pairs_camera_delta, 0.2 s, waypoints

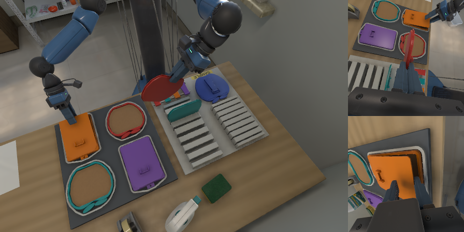R -424 12 778, 24 85 48, -34 -39 86, 36. L -1 -125 599, -60 55 58, -42 -84 35, 5. Base. Camera 741, 0 -49 -87

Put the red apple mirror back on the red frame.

R: position x=-2 y=-2 z=+6 rotation rx=+0.5 ry=-0.5 rz=+0.3 | L: position x=-6 y=+9 z=-15 rotation rx=+9.5 ry=-11.2 rz=+3.9 grip=-5 | base forward=+0 left=+0 turn_left=+0.0
